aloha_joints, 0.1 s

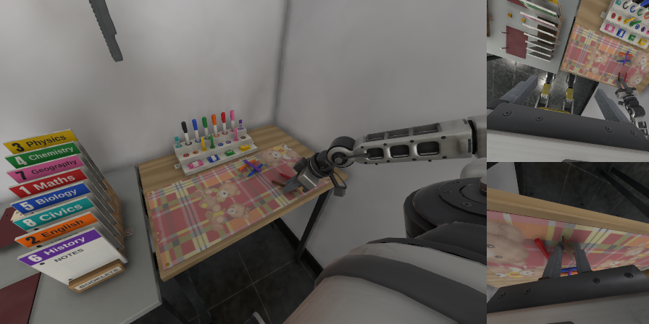R joints 59 101 -92 119 -100 29 -3, 350 -408 17, 46 19 -87, -38 92 0, 24. L joints 131 1 -96 55 -53 109 -122, 433 -11 420, 0 0 -100, 0 -100 0, 110. Torso joints 337. Base. Head -36 40. Camera 109 -49 459, 62 -45 -64, -58 -81 0
[2.288, 0.017, -1.679, 0.952, -0.916, 1.900, -2.133, 1.00, 1.033, 1.764, -1.604, 2.077, -1.745, 0.509, -0.047, 0.22, 0.337, 0.000, 0.000, 0.000, -0.621, 0.698]

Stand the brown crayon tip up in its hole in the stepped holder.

[2.288, 0.017, -1.679, 0.952, -0.916, 1.900, -2.133, 1.00, 1.034, 1.764, -1.604, 2.077, -1.745, 0.509, -0.047, 0.08, 0.337, 0.000, 0.000, 0.000, -0.622, 0.696]
